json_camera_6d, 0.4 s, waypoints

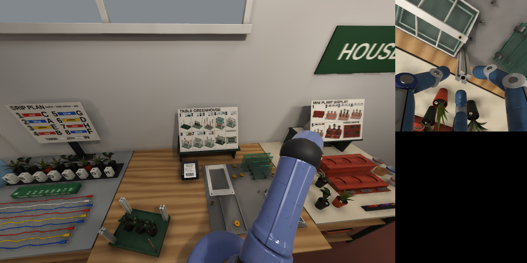R 520 255 747, 0 82 58, -8 -58 81, 38, tips 0 -27 146, 24 14 147, -24 14 146. Base. Camera 805, 0 -81 -58
{"arm": {"position": [0.520, 0.255, 0.747], "rotation": [-0.997, 0.047, -0.064, -0.080, -0.576, 0.814], "gripper": 0.038, "thumb": [0.000, -0.027, 0.146], "index": [0.024, 0.014, 0.147], "middle": [-0.024, 0.014, 0.146]}, "base": [0.000, 0.000, 0.000]}

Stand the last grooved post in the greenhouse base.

{"arm": {"position": [0.521, 0.290, 0.774], "rotation": [-0.996, 0.050, -0.069, -0.085, -0.576, 0.813], "gripper": 0.038, "thumb": [0.000, -0.026, 0.147], "index": [0.023, 0.013, 0.146], "middle": [-0.024, 0.013, 0.146]}, "base": [0.000, 0.000, 0.000]}
